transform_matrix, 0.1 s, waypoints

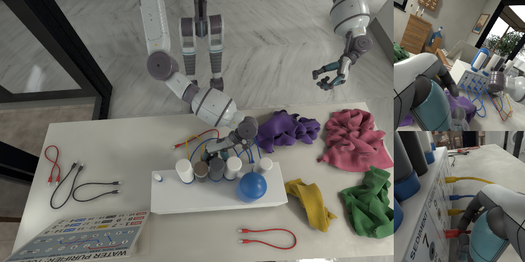R 793 -9 28, 59 -17 -79, -28 -96 0, 0, tips 20 47 133, 28 67 135, 9 56 78. L 476 482 191, 8 -90 -43, -98 0 -19, 12, tips 24 -35 133, 26 -81 135, 8 -54 93. Base. Camera 1049 -53 970, -43 -2 -90, 6 100 -5
right matrix: 0.753 -0.282 0.594 0.793 -0.221 -0.959 -0.175 -0.009 0.619 0.000 -0.785 0.028; gripper: 0.000; thumb: 0.020 0.047 0.133; index: 0.028 0.067 0.135; middle: 0.009 0.056 0.078
left matrix: -0.170 -0.982 0.082 0.476 -0.440 0.001 -0.898 0.482 0.882 -0.188 -0.432 0.191; gripper: 0.012; thumb: 0.024 -0.035 0.133; index: 0.026 -0.081 0.135; middle: 0.008 -0.054 0.093
base: 0.000 0.000 0.000

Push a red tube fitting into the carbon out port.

right matrix: 0.759 -0.268 0.593 0.798 -0.208 -0.963 -0.169 -0.009 0.617 0.005 -0.787 0.028; thumb: 0.027 0.068 0.121; index: 0.032 0.046 0.122; middle: 0.009 0.055 0.079
left matrix: -0.167 -0.983 0.078 0.478 -0.435 0.002 -0.900 0.482 0.885 -0.185 -0.428 0.191; index: 0.026 -0.082 0.135; middle: 0.008 -0.054 0.094
